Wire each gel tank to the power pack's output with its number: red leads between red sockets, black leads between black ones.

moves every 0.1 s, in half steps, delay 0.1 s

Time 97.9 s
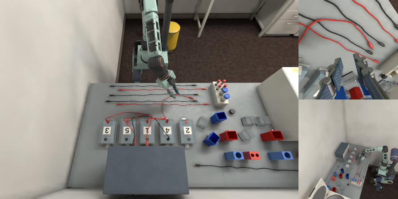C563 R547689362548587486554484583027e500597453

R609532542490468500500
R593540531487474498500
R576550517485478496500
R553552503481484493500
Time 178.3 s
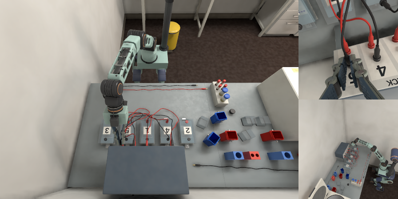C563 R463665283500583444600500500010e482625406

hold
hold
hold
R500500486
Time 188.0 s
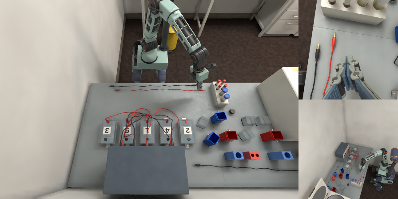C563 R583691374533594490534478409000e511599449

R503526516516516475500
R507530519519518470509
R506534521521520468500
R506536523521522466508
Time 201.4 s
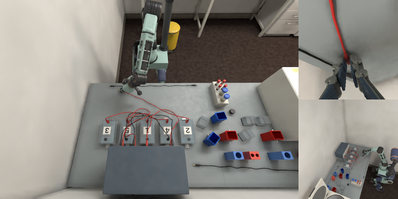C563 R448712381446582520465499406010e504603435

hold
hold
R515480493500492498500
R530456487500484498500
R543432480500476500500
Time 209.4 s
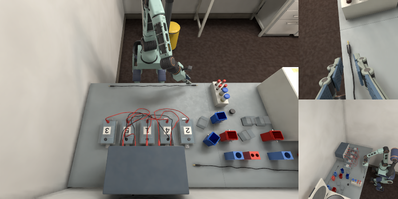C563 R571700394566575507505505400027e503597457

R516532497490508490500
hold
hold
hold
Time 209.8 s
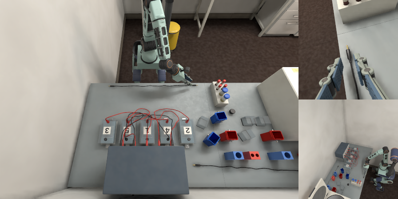C563 R574705394571571500500500400027e503597456

R532520499500498500496
R559538498500496500500
R548538498500496500500
R518522499
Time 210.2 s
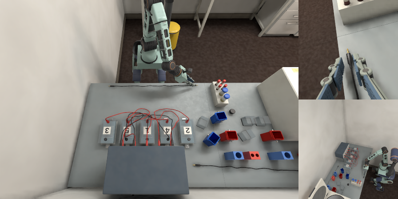C563 R581710394571571502502500400023e507599448

R502512500
R500508500
R500504500
hold
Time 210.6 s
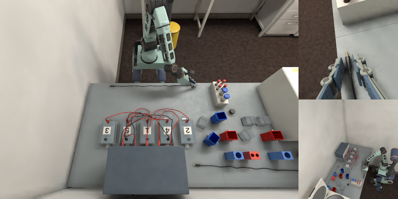C563 R582712393571570501503499400023e507599446

R500504500500500502490
R500504500500500502490
R500504500500500500490
R500504500500500500485
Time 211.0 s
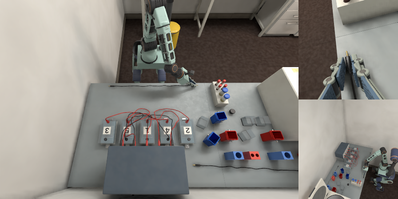C563 R582713393571571501503500400013e507599446

hold
hold
hold
hold
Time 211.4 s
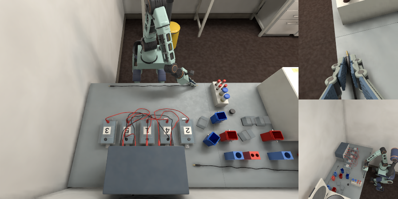C563 R582713393571570501503500400010e507599446

hold
hold
R486478500504496510500
R469454499507492519500
R456430489504486526500
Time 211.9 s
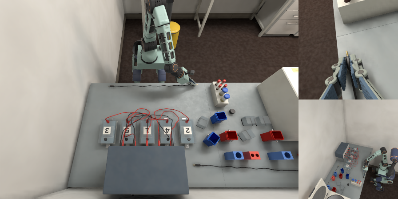C563 R579708393566575505505502400010e506598450

R451424474497480531500
R461434448482474536500
R475450425466472536500
R489464411457470536500
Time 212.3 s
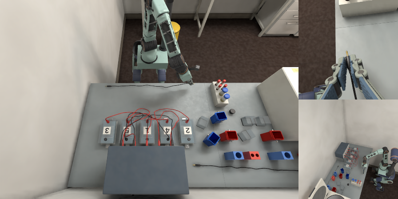C563 R571694383545589504523493403010e506597454

R497472409457472534500
R500476407462472537500
R501476409466472540500
R503478408469472542500
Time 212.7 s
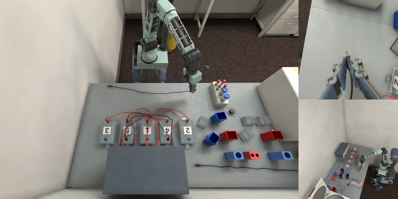C563 R571688364520597485547477415010e512600447

R501478411471474544500
R499478413471474542500
R501476411471472542500
R501476409471472542500
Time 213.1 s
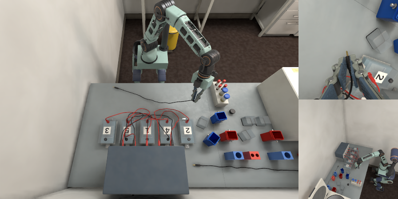C563 R571683345495594466570479431010e522605437

R500476407471474544500
R498478403469474544500
R497484399471474542500
R488508396475476535500
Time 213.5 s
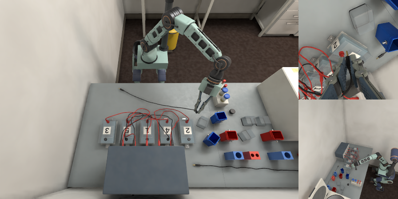C563 R570678324475580445586492449010e533613430

R479530400482482525500
R474542417488490514500
R472542434493494507500
R472534444
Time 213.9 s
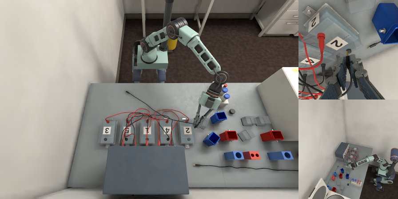C563 R565685306470571436590499457010e537621422

R475522447
R476512453
R481506461
R488502478
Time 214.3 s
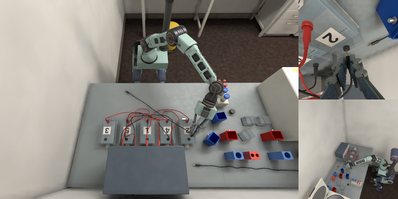C563 R560688295471571436591499458010e537626415

R497500492
hold
hold
hold
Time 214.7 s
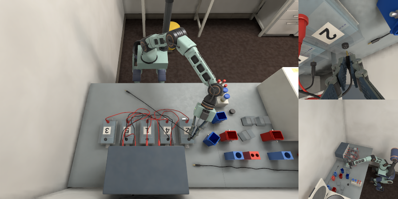C563 R560688294471570435591499458010e536626414

R500508500
R500514502
R500518502
R500516500
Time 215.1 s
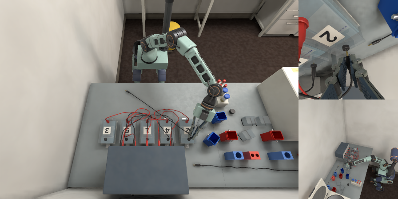C563 R560691295471570435591499458010e537626414

R500520498
R500528500
R500544500
R500556500
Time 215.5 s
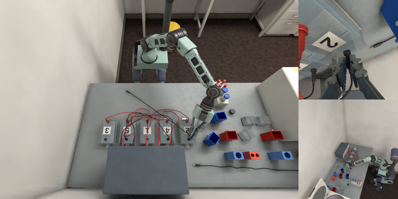C563 R560695294471570434591498458010e538627414

R500552500
hold
hold
hold
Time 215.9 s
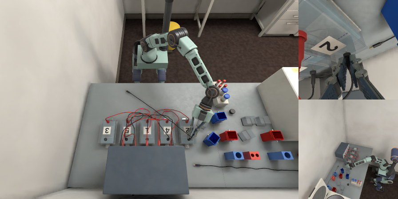C563 R560696294470567432591498458010e539627415

R500526502
R500508502
R500500502
R500496502
R500496502
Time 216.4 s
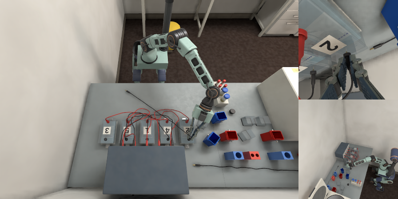C563 R560695294471570435591499458010e538628414

hold
R500496502
hold
R500496502500500500514
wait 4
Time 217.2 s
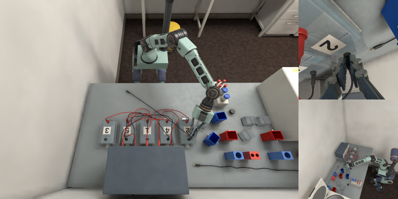C563 R560695294471570435591499458010e538627414

hold
R500502500
hold
hold
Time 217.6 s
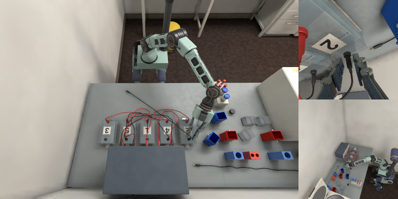C563 R560695294471570435591499458024e538627414

hold
R507478517
R516454536
R525432553
R527426562
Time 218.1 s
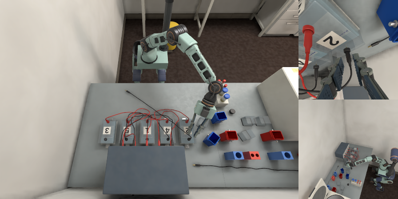C563 R563686301471570435591499458024e537622420

R521414576502504500500
R504418584502512500500
R459454580502526498500
R418492577501540496500
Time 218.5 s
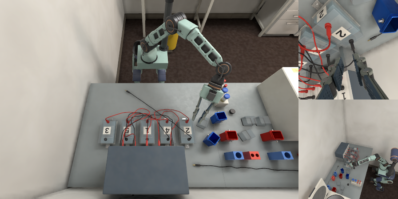C563 R563671318466571438587498450024e534613431

R392516569503548495500
R386524568503552495500
R383528565503552495500
R385528564503554495500
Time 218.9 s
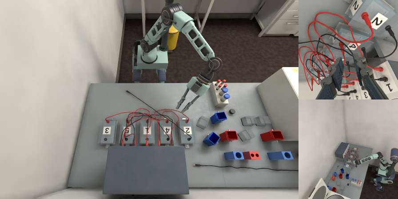C563 R539675333450573454564495423024e528607438

R383528565503554495500
R383528565503556495500
R386528566503556493500
R389526566503554493503
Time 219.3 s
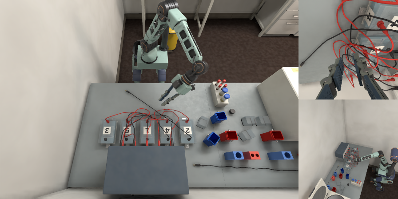C563 R514681347440577478528494404024e522604440

R387526566503554495500
R389526564503552495500
R389528564503552495500
R391526563501550496500
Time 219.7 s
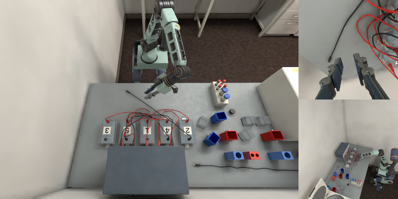C563 R490687361439579503489496401027e516603440

R393528563501548496500
R395532563503546493500
R412542554503540495500
R430550542501534496500
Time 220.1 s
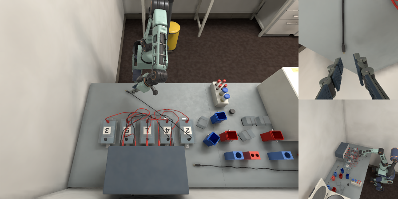C563 R468695374448582524456498410027e511603437

R456552528500524498500
R471548519500516500500
R488528510500508500500
hold
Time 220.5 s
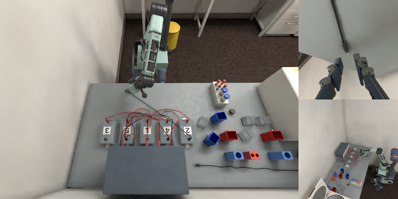C563 R461704379452582531444499417027e510605432

hold
hold
R500524500500500500496
R498546502
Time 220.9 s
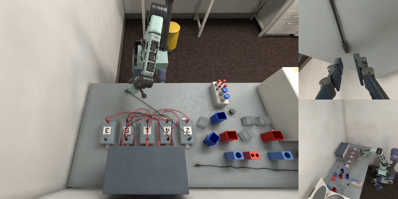C563 R461706379452582531444499417027e510605431

R498544502
R498524500
R500514500
R500510500
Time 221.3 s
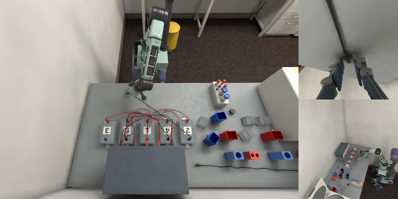C563 R460712379452582531444499417023e511607428

hold
R500506500500500500490
R500506500500500500490
R500506500500500500490
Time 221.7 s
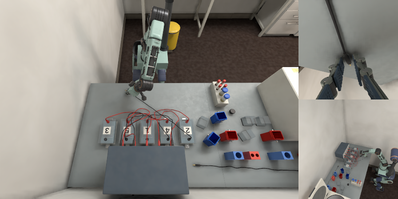C563 R460712379452582531444499417016e511607428

R500504498500498500484
R500504500
hold
hold
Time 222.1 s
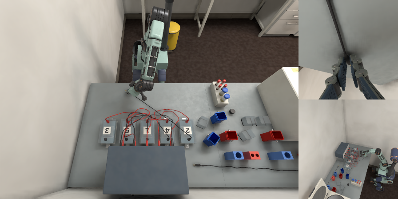C563 R460712379452582531445499417010e511607428

hold
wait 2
R512478490500492498500
R527452479500482498500
R541428469500470500500
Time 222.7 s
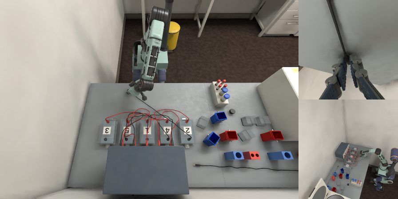C563 R462709377451582529448500414010e511605432

R549418457500462502500
R554422446500452502500
R553434440500444500500
R548446439500442500500
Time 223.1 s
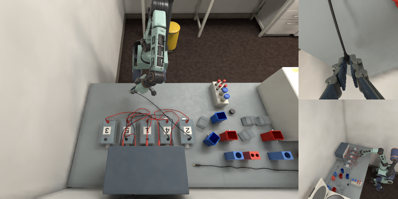C563 R473693367444582512478499403010e511601441

R546454439500442500500
R546460439500440500500
R543462442500442500500
R543462442500442500500
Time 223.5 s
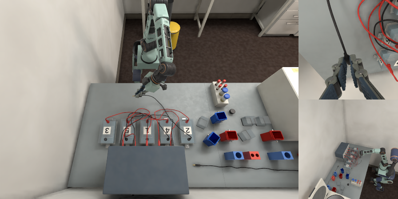C563 R483683354444582487522500402010e510599447

R541462444498442500500
R541462444498442500500
R541462444500442500500
R545464444500440500500
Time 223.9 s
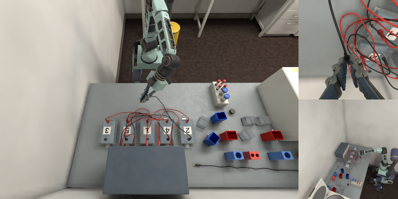C563 R493674342454581464561500421010e507598451

R545462444500442498500
R545462442500442498500
R545462433500440500500
R545466419498440500500
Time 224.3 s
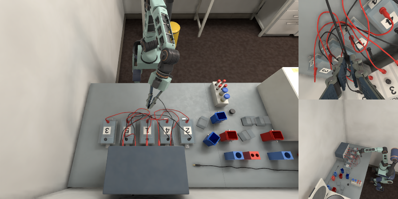C563 R502666330474582449589500454010e505598450

R545472405498444500500
R532488393500454500500
R519504387500466500500
R508516395498478498500
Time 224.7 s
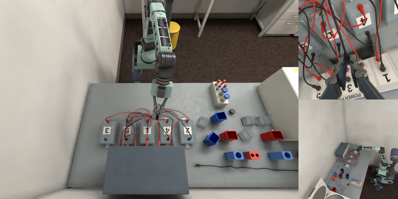C563 R511661308494582443599500490010e507604432

R504520414498488498500
R501518435498494500500
R500516451498496500500
R500506474
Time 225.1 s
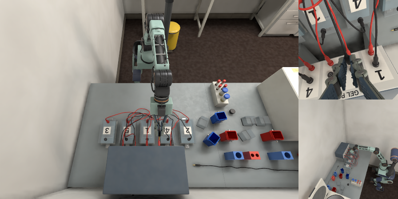C563 R512665291499582443600500499010e506613418

hold
R500500500
hold
hold
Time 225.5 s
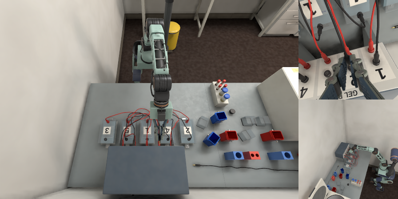C563 R511665289500581442600500499010e506613417

hold
R499502496
R499502492
R500500488
R500498486
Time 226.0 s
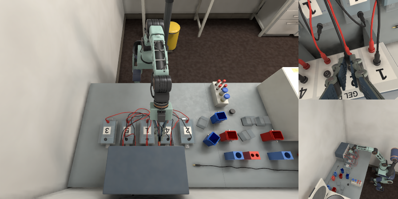C563 R511665287500581442600500499010e506615415

R501500480
R500502474
R499502470
R499502468
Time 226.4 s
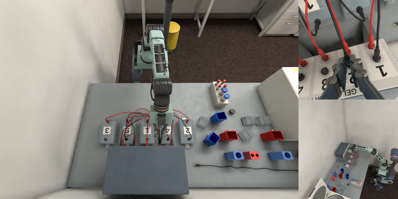C563 R511665284500582443600500499010e506619410

R499502470
hold
hold
R500502488
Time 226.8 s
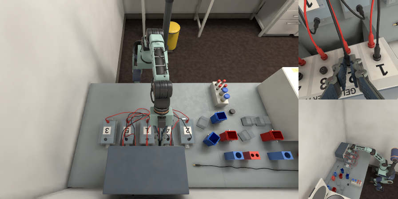C563 R511665283500583444600500499010e506622408

R499502496
R500502500
R499500504
hold
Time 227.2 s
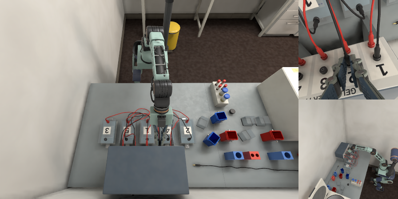C563 R511665283500581442600500499010e506619411

hold
R499500504500500500514
hold
R500500502
